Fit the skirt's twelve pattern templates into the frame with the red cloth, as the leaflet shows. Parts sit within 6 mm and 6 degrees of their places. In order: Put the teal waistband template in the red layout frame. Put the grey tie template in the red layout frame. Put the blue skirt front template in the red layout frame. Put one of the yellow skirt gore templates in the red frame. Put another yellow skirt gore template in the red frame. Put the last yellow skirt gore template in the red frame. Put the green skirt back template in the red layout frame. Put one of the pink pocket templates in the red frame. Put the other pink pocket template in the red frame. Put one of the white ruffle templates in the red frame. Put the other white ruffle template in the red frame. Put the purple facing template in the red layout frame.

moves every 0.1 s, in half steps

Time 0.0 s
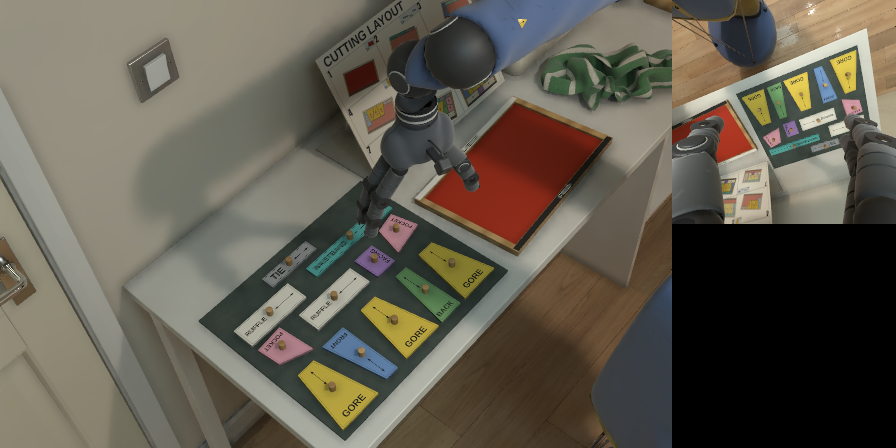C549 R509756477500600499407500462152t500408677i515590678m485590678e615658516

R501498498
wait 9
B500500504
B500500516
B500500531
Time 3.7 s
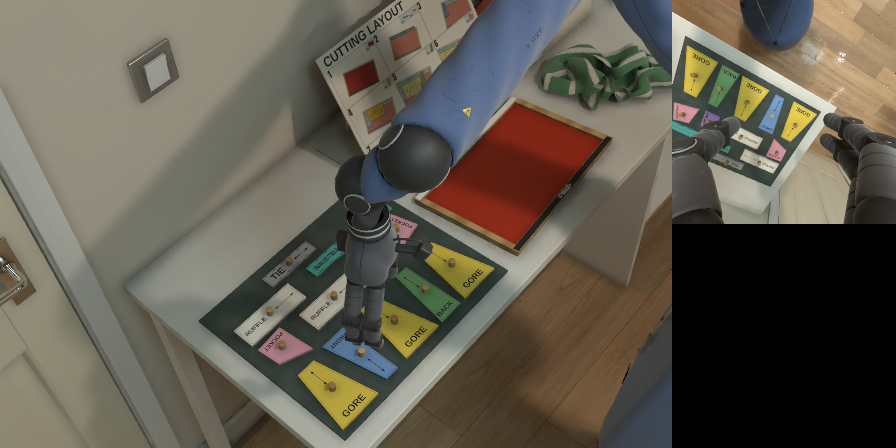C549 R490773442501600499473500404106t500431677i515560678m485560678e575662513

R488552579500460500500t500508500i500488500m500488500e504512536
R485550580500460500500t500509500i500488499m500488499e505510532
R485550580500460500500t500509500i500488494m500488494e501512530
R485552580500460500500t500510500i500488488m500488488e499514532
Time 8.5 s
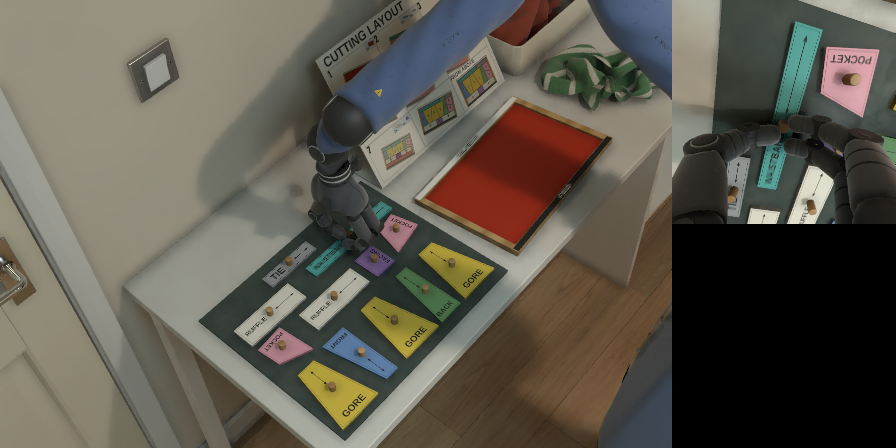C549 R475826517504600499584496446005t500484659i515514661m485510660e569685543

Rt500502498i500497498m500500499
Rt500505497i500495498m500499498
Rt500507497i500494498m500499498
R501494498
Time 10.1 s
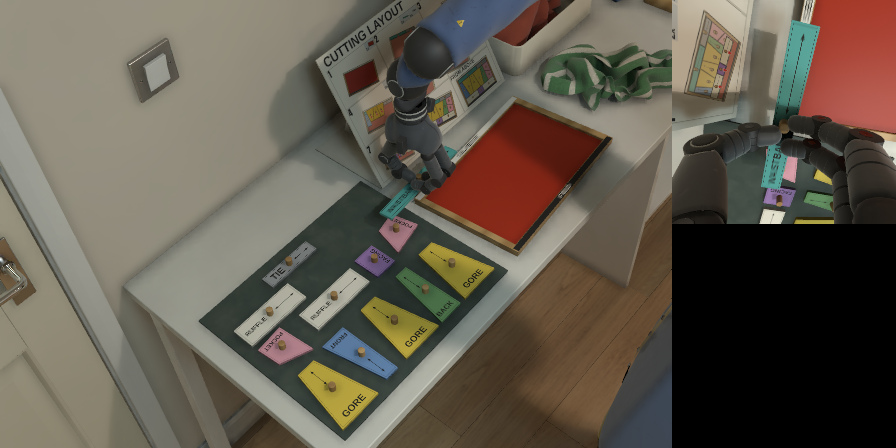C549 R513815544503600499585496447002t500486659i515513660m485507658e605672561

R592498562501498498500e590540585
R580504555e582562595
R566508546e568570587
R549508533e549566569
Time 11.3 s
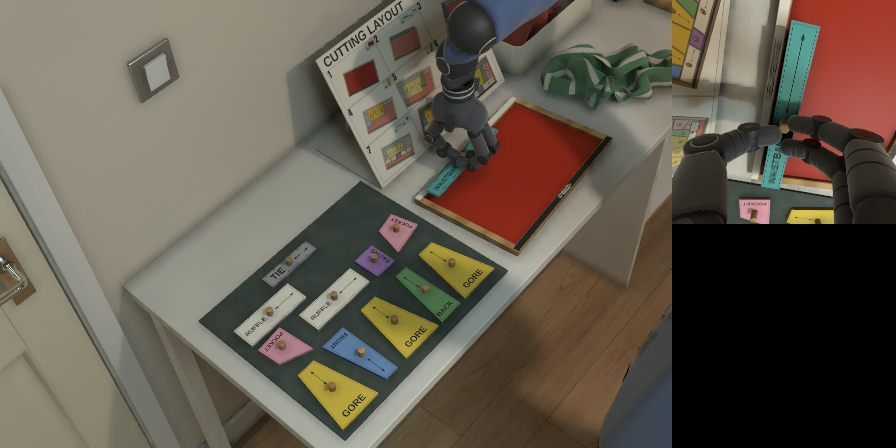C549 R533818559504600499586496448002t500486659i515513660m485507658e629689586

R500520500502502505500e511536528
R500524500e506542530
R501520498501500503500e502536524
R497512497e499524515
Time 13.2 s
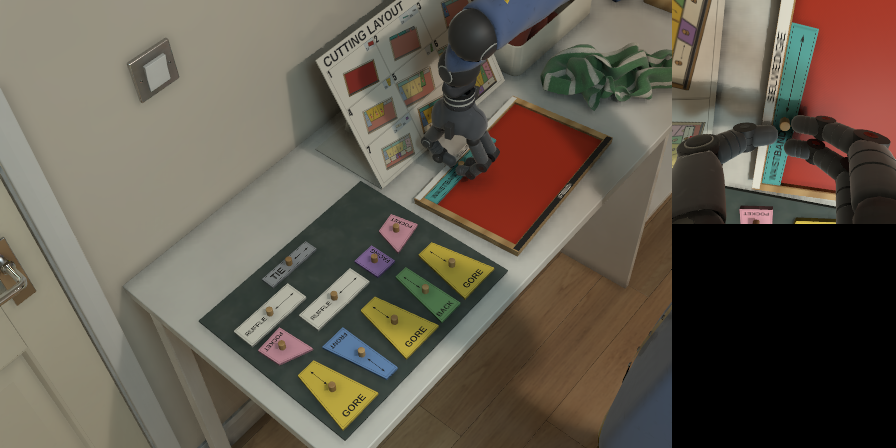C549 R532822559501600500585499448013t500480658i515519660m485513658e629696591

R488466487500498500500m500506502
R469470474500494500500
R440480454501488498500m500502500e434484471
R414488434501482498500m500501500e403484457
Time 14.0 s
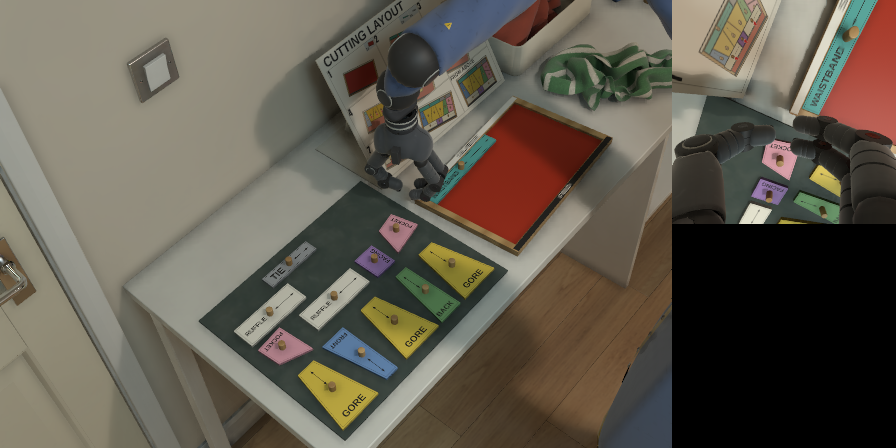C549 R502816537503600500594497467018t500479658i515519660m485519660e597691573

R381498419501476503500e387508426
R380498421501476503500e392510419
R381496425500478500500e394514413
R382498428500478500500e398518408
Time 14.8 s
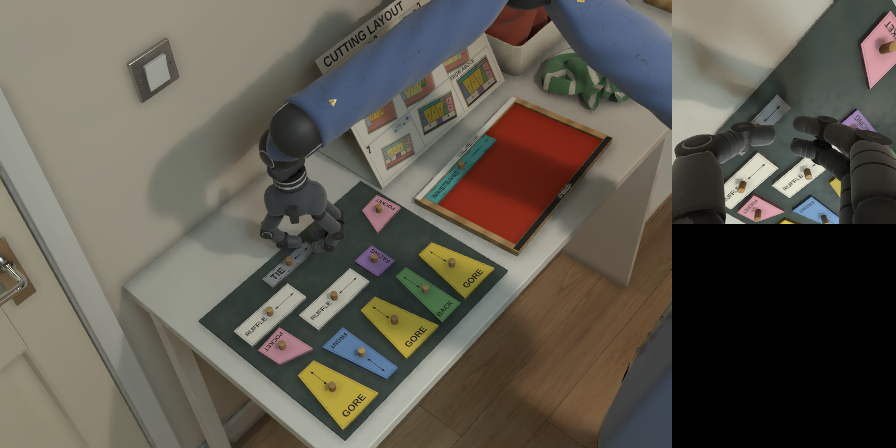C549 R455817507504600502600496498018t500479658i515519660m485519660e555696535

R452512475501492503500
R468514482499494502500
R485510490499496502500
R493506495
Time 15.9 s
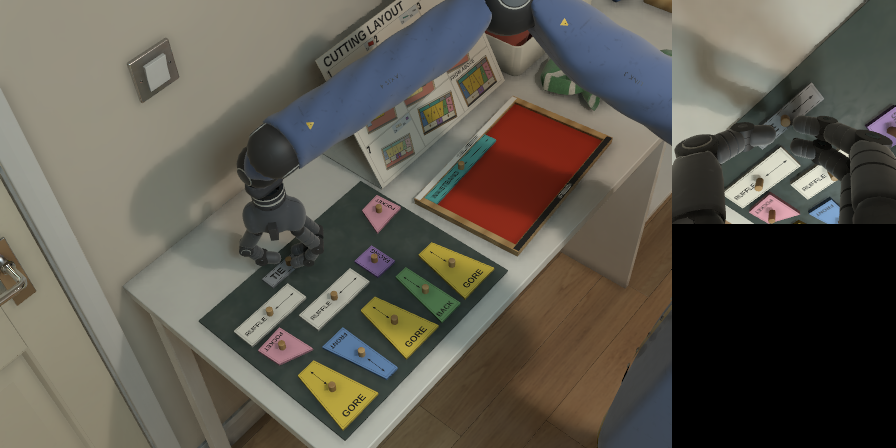C549 R447821502503600502600497503018t500479658i515519660m485519660e549700528

R502496501
hold
hold
hold
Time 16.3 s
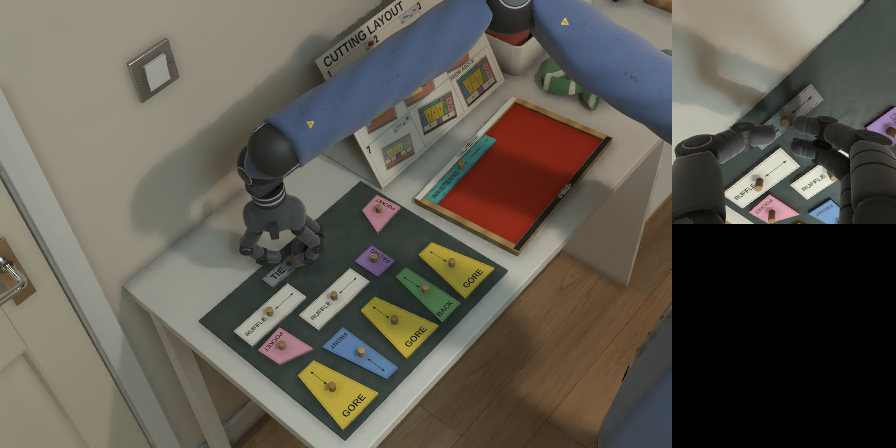C549 R447821503503600502600497503018t500479658i515519660m485519660e549700529

R503508497t500505500i500495500m500495500
R503520497
R501522496t500505500i500495500m500495500
R501516498t500504500i500495500m500495500
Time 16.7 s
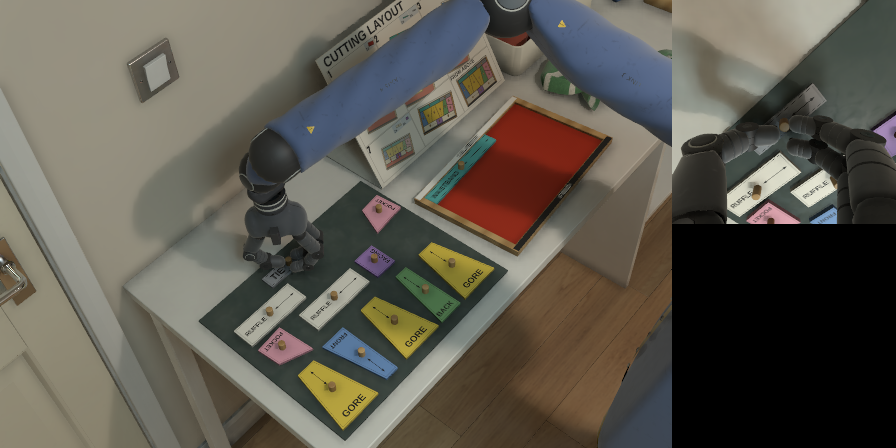C549 R447825502503600502600497503007t500484658i515514660m485514660e548702529

R501508498t500503500i500495500m500495500
Rt500498500i500500499m500495500
Ri500501499m500495500
Rt500502499i500497499m500500499
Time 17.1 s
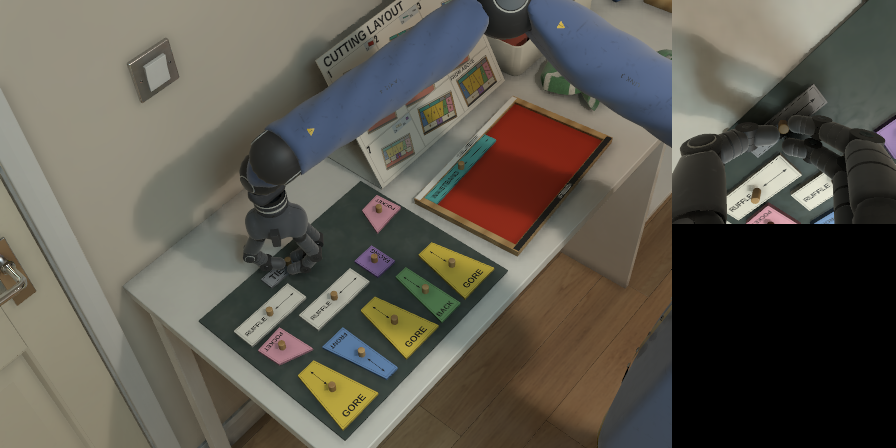C549 R447826503503600502600497503005t500483659i515514660m485508660e548703530

Rt500505498i500495499m500500499
R503496499t500506497i500494498m500499498
R503488499
R501480498t500506497i500494497m500498499
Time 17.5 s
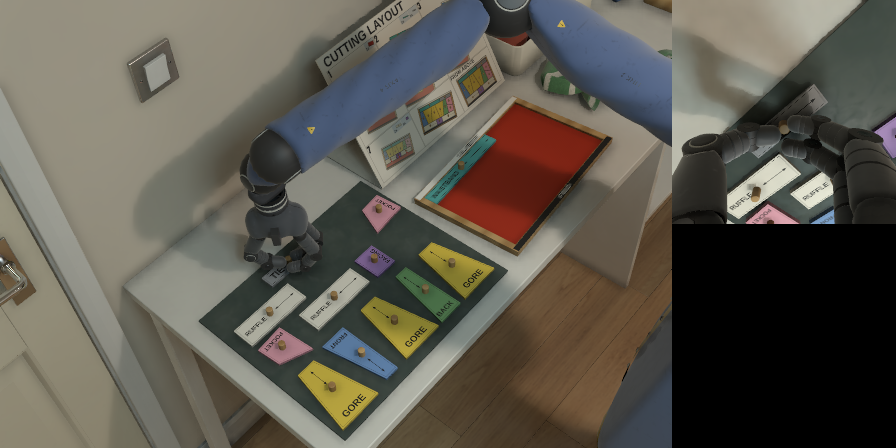C549 R447824503503600502600497503003t500485658i515513660m485507658e548702530

R501468498
R506460500
R526458512i500493497
R548462526
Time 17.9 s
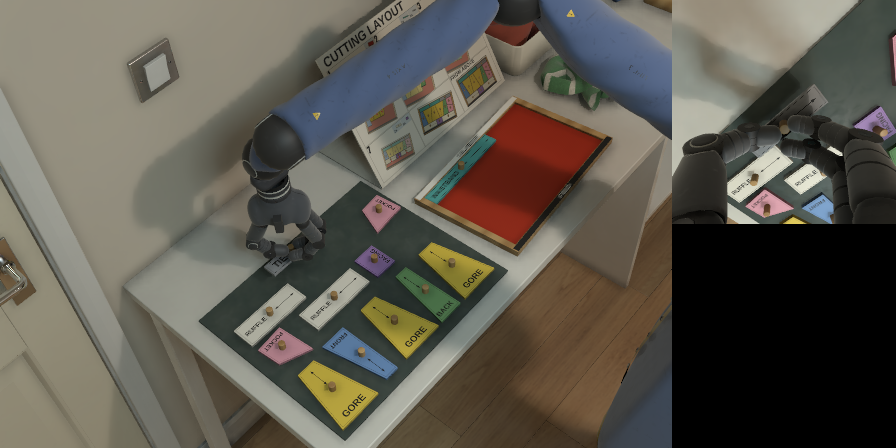C549 R450817504503600502600497503002t500485659i515513660m485507658e551697531

R579474547
R604486560e576468577
R615494569
R617496569501498498500
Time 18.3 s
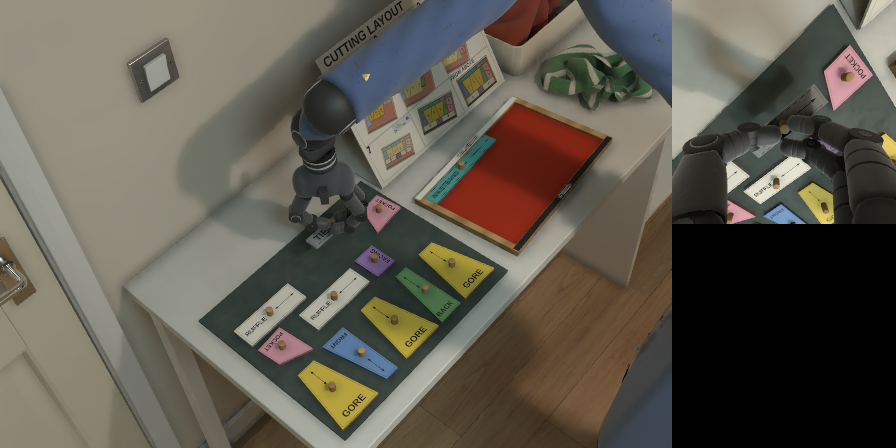C549 R472814518502600502600498503002t500485659i515513661m485506658e568690547

R616498573
R614498572e592484575
R612498576e594486569
R612498578e598490564
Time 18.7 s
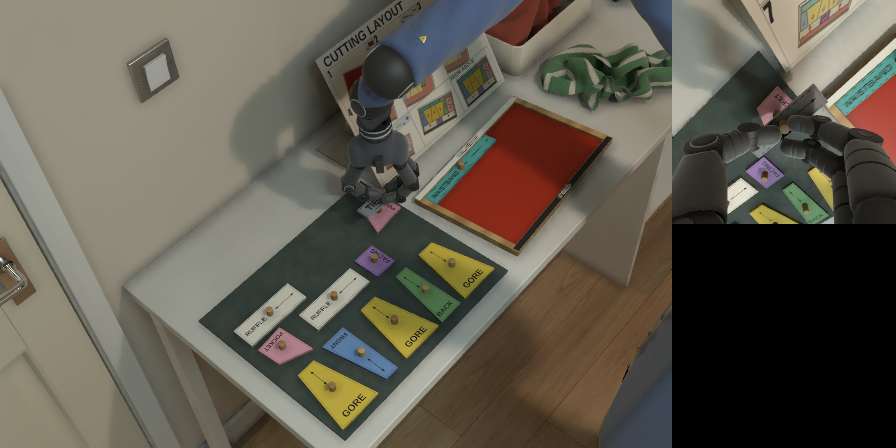C549 R496814535502600502600497504002t500485659i515513661m485506658e590685564

R608500577499498497500e598496558
R607498579e599496554
R607496580e603498551
R604498582e602502547
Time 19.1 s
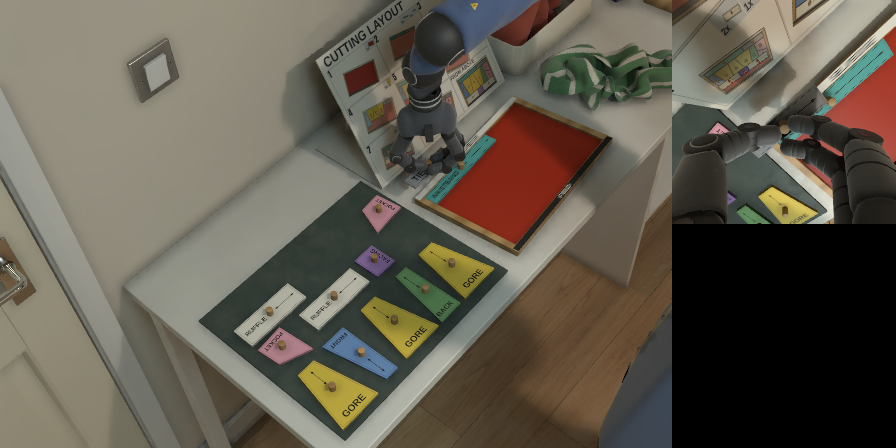C549 R519814553503600502600497505002t500485659i515513661m485506658e613684577

R602498581e600506540
R601498583e602508536
R597498583501498496500e600510531
R595498583
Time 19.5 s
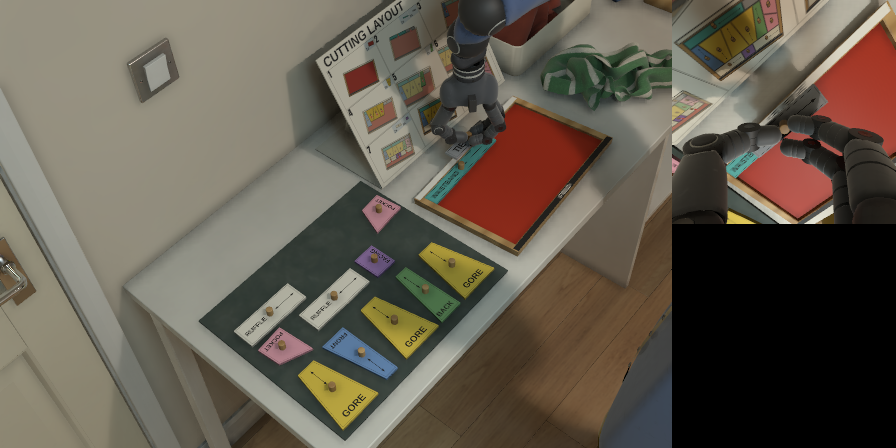C549 R541814572503600502600497506002t500485659i515513661m485506658e637685585

R585498576e595540542
R575498569e585546540
R563504560e567532525
R549506546e546518513
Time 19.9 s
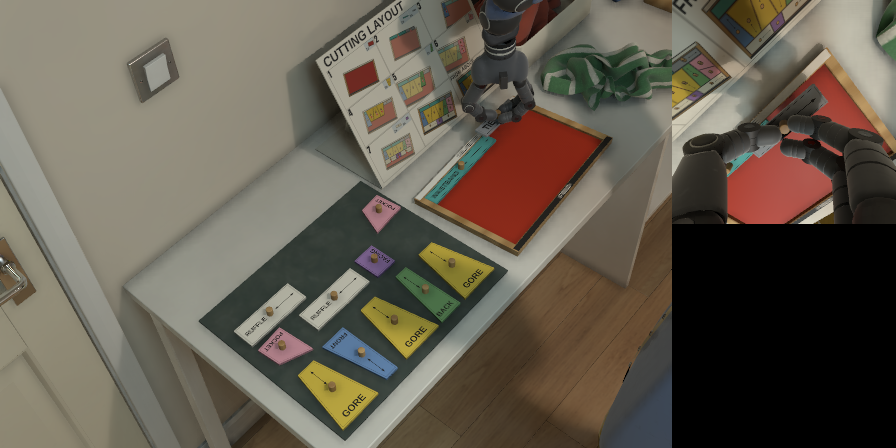C549 R557815587504600501600496506002t500485659i515513661m485506658e656692592

R533508532e531514509
R522508521e519512507
R513508511e511508506
R507504505
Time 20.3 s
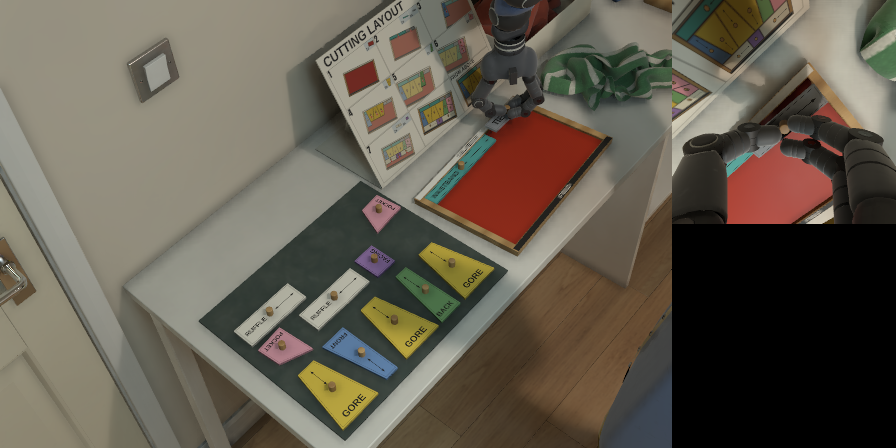C549 R561818591504600502600496505002t500485659i515513661m485506658e661695593

hold
hold
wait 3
R497496497
hold
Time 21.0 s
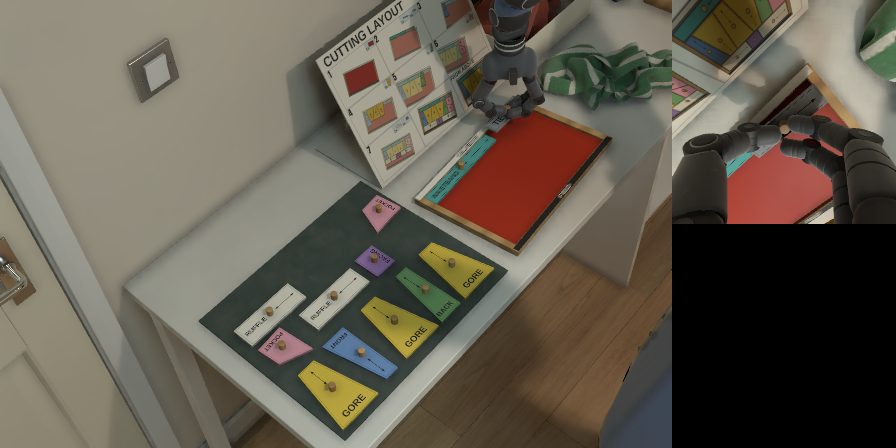C549 R561818591504600502600495505002t500485659i515513661m485506658e661694594

hold
hold
R503510499499496502500t500505498i500492496e507520511
R504520501499492502500e509534521
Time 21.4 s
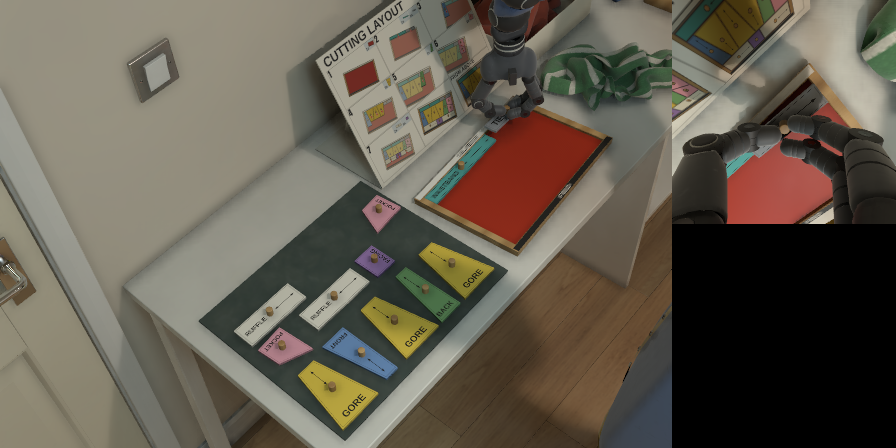C549 R561819591504600502600496506002t500485659i515513661m485506658e661695594

R504524501e507540522
R500520500e502534518
R499512497502498501500e500524513
R499504497
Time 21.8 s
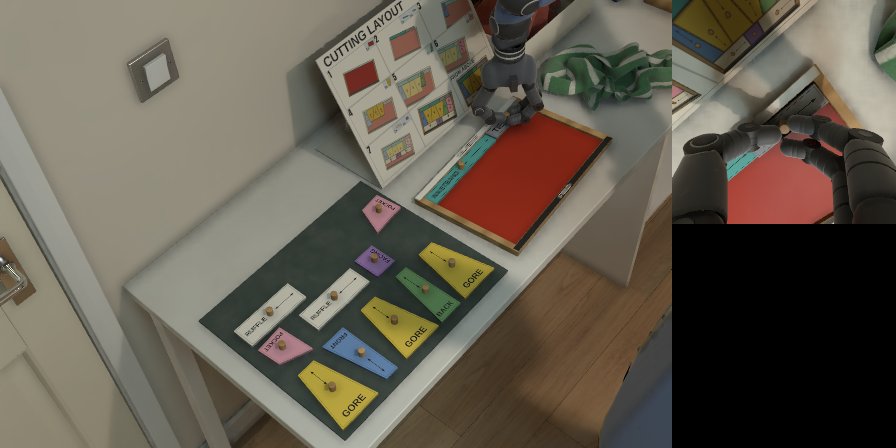C549 R561823592504600502599496509002t500486659i515513661m485506658e662702598

R498500499
hold
R498500499
R499500497
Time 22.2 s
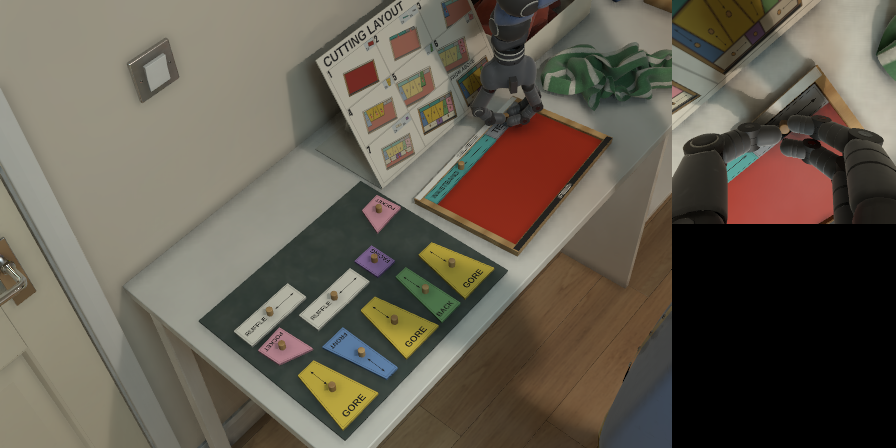C549 R561824592503600502599496510002t500486659i515513661m485506658e661702598

R499500497
hold
hold
Rt500503498i500494497
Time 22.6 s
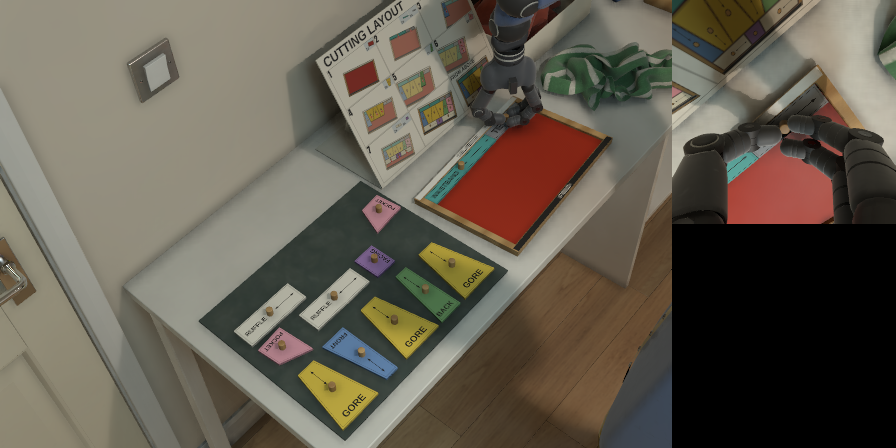C549 R561824592503600503599496510002t500486659i515513661m485506658e661702598

R501500498t500501499i500498499
Rt500499500i500501500m500501500
R499498497t500498500i500502500m500502500
R499492497t500496500i500504500m500504500
R501484498t500495500i500504500m500505500
R501474496t500495500i500505500m500509501
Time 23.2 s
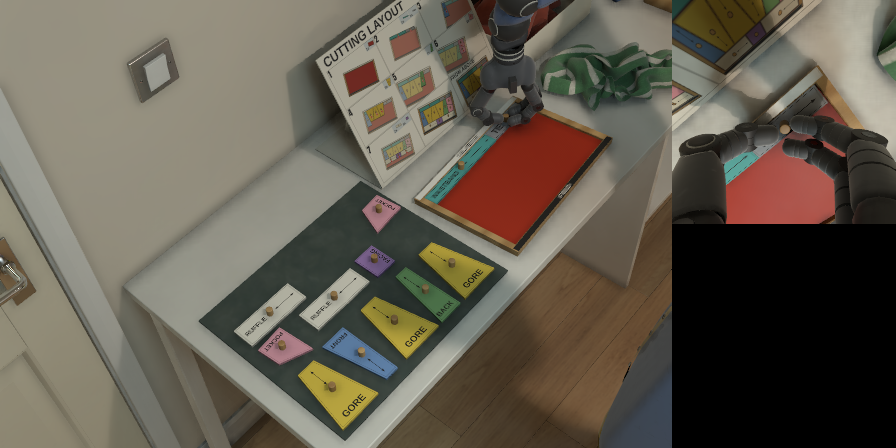C549 R561823592503600502599496510009t500482659i515517661m485510658e661702598

R498468493t500497500i500503500m500509502
R492466482500498500500t500499500
R481472465498492499500i500500499
R463480433500486500500e456478488
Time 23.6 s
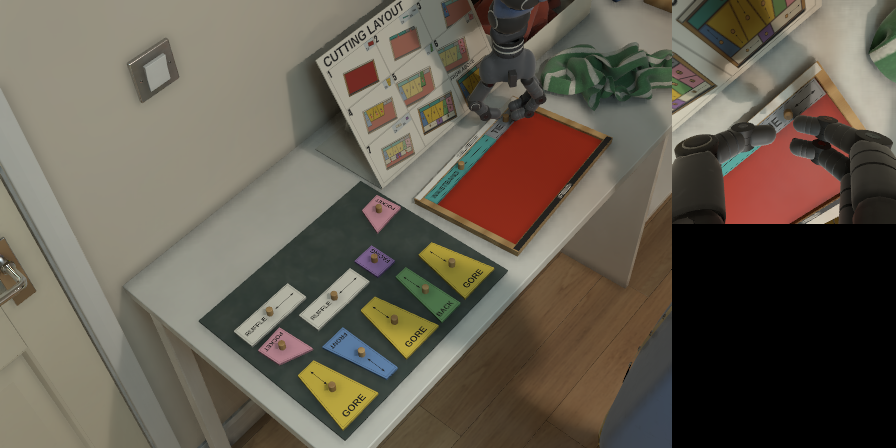C549 R559817589503600502599497512018t500479659i515520661m485518660e661699596

R448488406500480500500e434474484
R438494387500476500500e417476482
R432496379498474499500e410480479
R431498376498472499500e405482475
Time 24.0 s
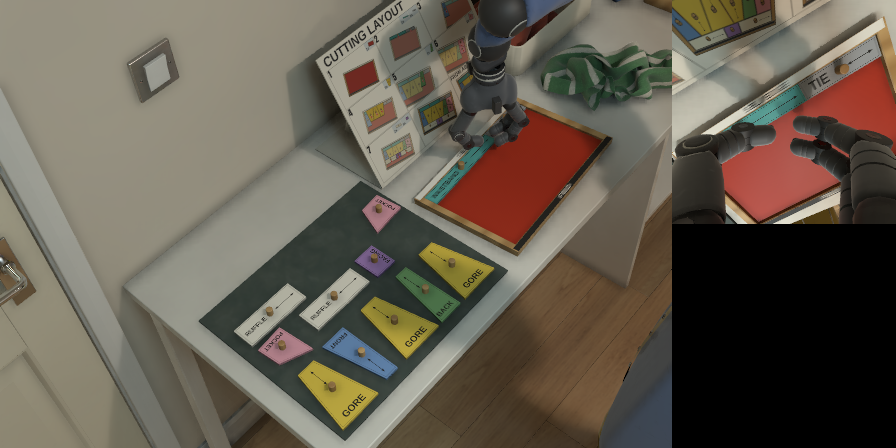C549 R546816566503600503596496529018t500479659i515520660m485519660e643692591

R433496377499472502500e404484471
R433496377499474502500e403486468
R432498374497474501500e399488462
R430498373497472501500e397490457
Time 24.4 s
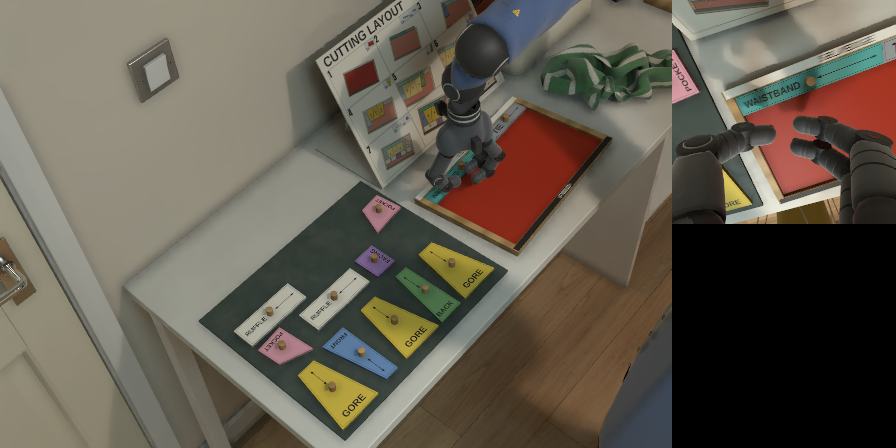C549 R531816539503600504588496547018t500479659i515520660m485519660e620687582

R430496378497472501500e400492452
R429496375497472501500e399494445
R430498378499474502500e401496439
R433498377499474502500e403496434
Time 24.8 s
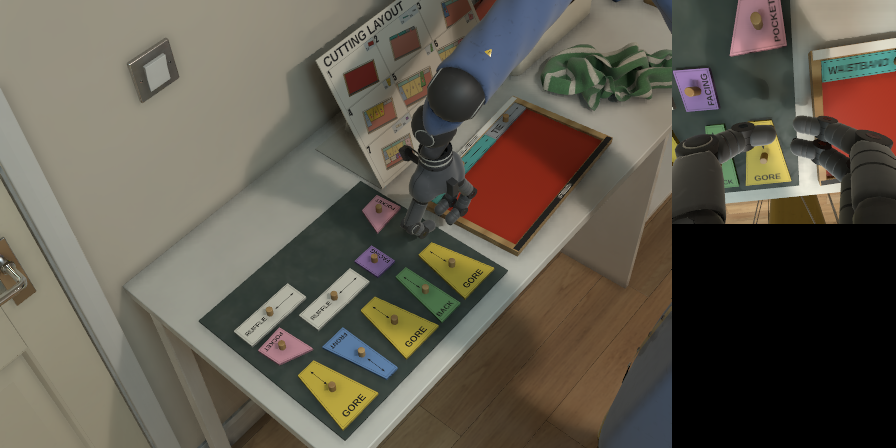C549 R517816513502600504577496564018t500479659i515520660m485519660e597685569

R431498376499474502500e405498428
R431496376497474501500e407500423
R430496378497474501500
R430498378499472502500
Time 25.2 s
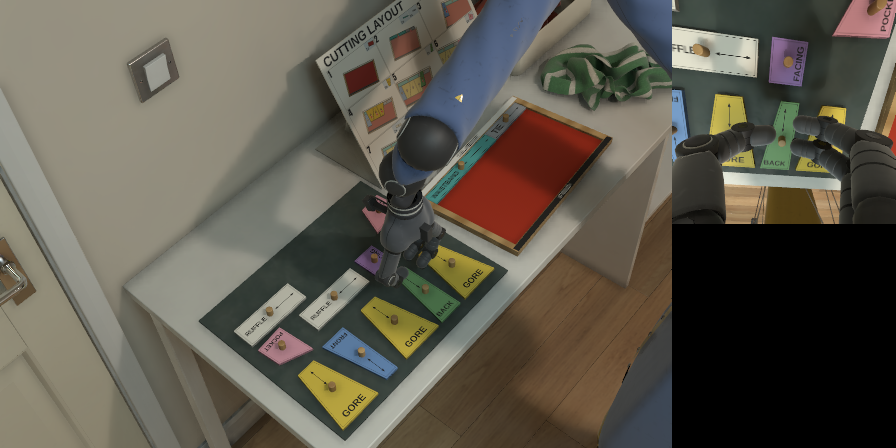C549 R502816486501600504562496578018t500479659i515520660m485519660e576683550

R435500384499474502500
R441500390499476502500e432506415
R445500401499478502500e443504419
R454504419499482502500
